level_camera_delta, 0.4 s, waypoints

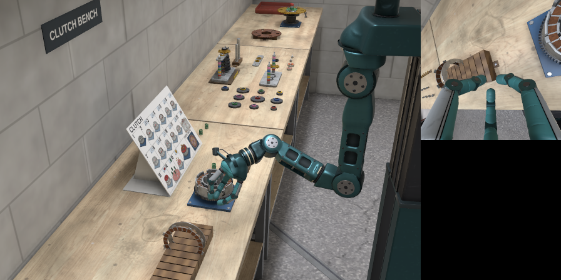R 3 930 1342, -53 82 -21, 76 57 30, 23, tips 0 -19 153, 18 10 152, -17 10 153. Base. Camera 1905, -1 47 88, 100 2 0

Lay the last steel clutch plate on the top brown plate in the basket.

R459487350496498516499t500500500i500500500m500500500
